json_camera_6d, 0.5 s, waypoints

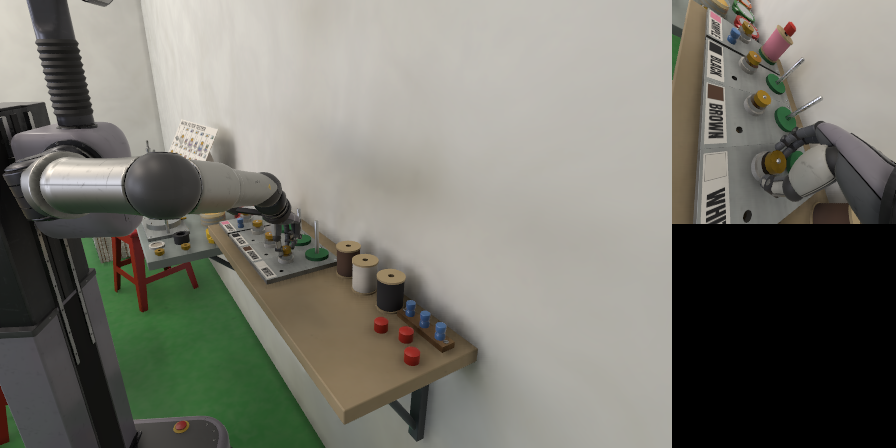R -120 58 966, 0 92 38, 36 -36 86, 34, tips 12 16 104, 20 63 106, 6 62 105, -8 34 55. Base. Camera 462, -1 -93 -38
{"arm": {"position": [-0.120, 0.058, 0.966], "rotation": [-0.933, -0.135, 0.334, 0.360, -0.357, 0.862], "gripper": 0.034, "thumb": [0.012, 0.016, 0.104], "index": [0.020, 0.063, 0.106], "middle": [0.006, 0.062, 0.105], "ring": [-0.008, 0.034, 0.055]}, "base": [0.000, 0.000, 0.000]}

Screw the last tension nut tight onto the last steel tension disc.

{"arm": {"position": [-0.121, 0.056, 0.968], "rotation": [-0.923, -0.145, 0.356, 0.384, -0.354, 0.853], "gripper": 0.021, "thumb": [0.013, 0.026, 0.103], "index": [0.020, 0.054, 0.105], "middle": [0.005, 0.055, 0.104], "ring": [-0.008, 0.034, 0.055]}, "base": [0.000, 0.000, 0.000]}
